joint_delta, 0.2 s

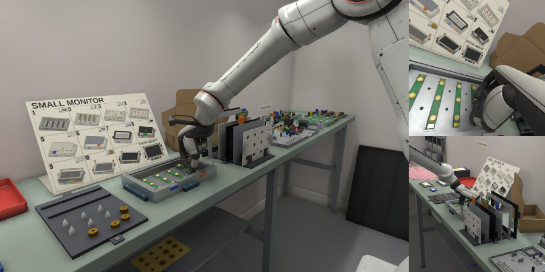R joints 7 19 104 -35 24 37, 718 -92 15, 5 2 -100, 91 -42 4, 0, tips 24 52 155, 26 78 157, 9 64 89, -15 61 79, -31 59 72. Torso joints 405. Base. Camera 129 449 339, 66 -71 -25, -73 -68 -2

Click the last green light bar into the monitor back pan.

R493515470498560483500t501510496i501491495m500500500r500501500l501500500 B500500500
